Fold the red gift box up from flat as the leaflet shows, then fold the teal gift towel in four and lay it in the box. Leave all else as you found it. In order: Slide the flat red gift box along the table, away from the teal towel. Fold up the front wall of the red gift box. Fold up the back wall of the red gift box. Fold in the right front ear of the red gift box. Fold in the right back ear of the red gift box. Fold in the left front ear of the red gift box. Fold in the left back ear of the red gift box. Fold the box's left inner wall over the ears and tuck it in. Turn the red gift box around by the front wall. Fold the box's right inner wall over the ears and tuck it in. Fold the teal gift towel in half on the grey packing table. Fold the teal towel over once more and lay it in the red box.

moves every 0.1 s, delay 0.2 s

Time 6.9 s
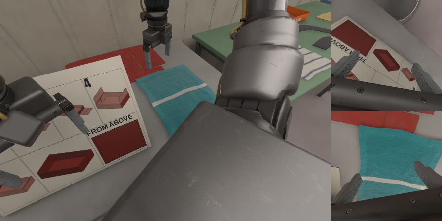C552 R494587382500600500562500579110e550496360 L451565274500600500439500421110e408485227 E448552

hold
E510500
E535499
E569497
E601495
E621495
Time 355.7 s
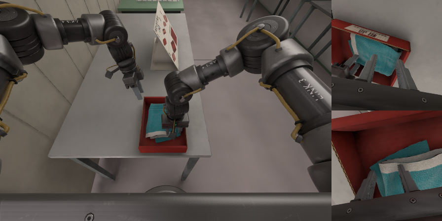C555 R511656326500600500400500493046e560551331 L472628359522596483500518598040e415542328 E500555

R500502500500500500495
hold
R499502500
hold
R500501500500500499495
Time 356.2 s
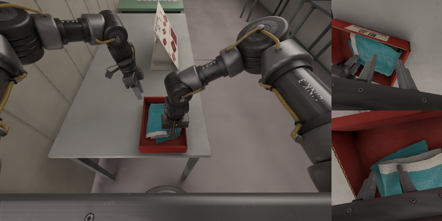C555 R511657326500600500400500493041e560551331 L472628359522596483500518598040e415542328 E500555

R500500500
R500500500500500499495
R499500500500500500500
R499501500500500500497
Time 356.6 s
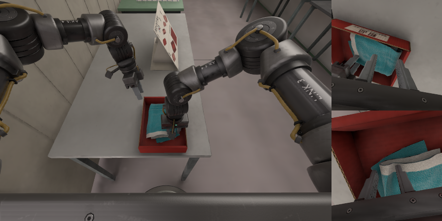C555 R511657326500600500400500493031e559551331 L472628359522596483500518598040e415542328 E500555

R499501500500500500494
hold
hold
R499500500500500500495
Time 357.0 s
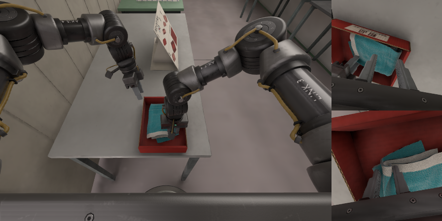C555 R510657326500600500400500493026e559551331 L472628359522596483500518598040e415542328 E500555

hold
R499501500
hold
R499501500500500500494
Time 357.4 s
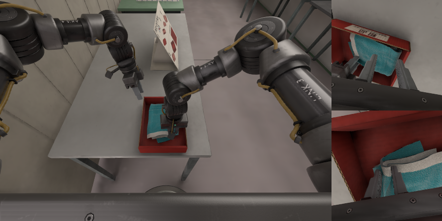C555 R510657326500600500400500493021e559551331 L472628359522596483500518598040e415542328 E500555

hold
hold
R499501499
R499501499499500500494
hold
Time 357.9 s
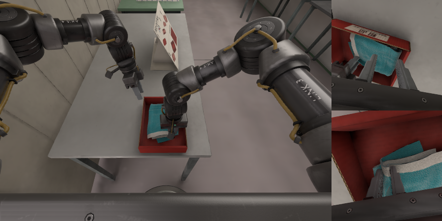C555 R510657326500600500400500493016e558551331 L472628359522596483500518598040e415542328 E500555

R499501500
hold
R499501500500500500495
R498501500
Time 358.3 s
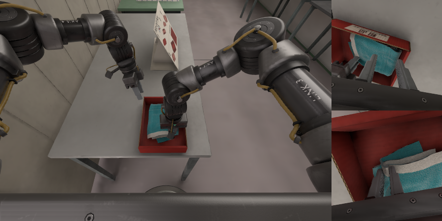C555 R509657326500600500400500493013e558551331 L472628359522596483500518598040e415542328 E500555

R498501500500500500495
hold
R499501500
hold
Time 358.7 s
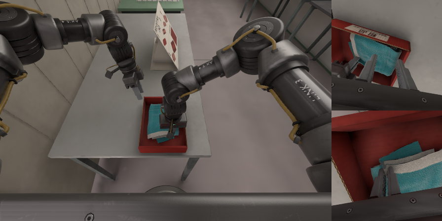C555 R509657326500600500400500493006e558551331 L472628359522596483500517598040e415542328 E500555

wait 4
R502501499
R505501499
R508500499
R509500499
R509496499500495500500
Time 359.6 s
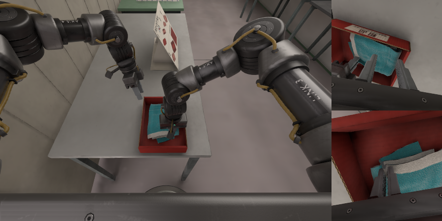C555 R510657325500600500400500493006e559551331 L472628359522596483500518598040e415542328 E500555

R509492499500491500500
R508492499
R507496498500497500500
R507498498
